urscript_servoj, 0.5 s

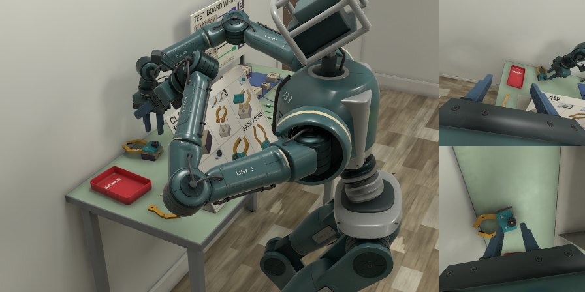R joints 108 24 -125 69 -63 72 140, 570 -181 101, -1 0 -100, -97 23 1, 36. L joints 87 45 -47 127 69 -98 -127, 452 141 349, 72 -24 -65, -31 -95 0, 80. Torso joints 299. Base. Camera -22 1383 999, 20 -84 -50, -98 -22 -3
servoj([1.8883, 0.4121, -2.1773, 1.2124, -1.1003, 1.2612, 2.4351]) # right
rq_move(172) # right
servoj([1.5197, 0.7873, -0.8268, 2.2219, 1.2066, -1.7108, -2.2132]) # left
rq_move(70) # left
set_torso([0.299])
set_base([0.000, 0.000, 0.0000])

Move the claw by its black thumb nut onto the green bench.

servoj([1.8723, 0.4128, -2.1825, 1.2181, -1.1123, 1.2379, 2.4369]) # right
servoj([1.5220, 0.7835, -0.8284, 2.2183, 1.2075, -1.7146, -2.2111]) # left
set_base([0.000, 0.000, -0.0001])
